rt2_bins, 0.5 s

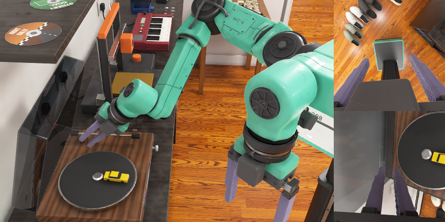R 402 -554 241, 41 -54 -74, -48 56 -67, 16. L 390 -33 429, 0 0 -100, 0 -100 0, 80. Camera 738 153 907, -53 -60 -60, -75 66 0

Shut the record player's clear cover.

0 111 94 207 107 125 124 205 128 128 128 128 128 128 0
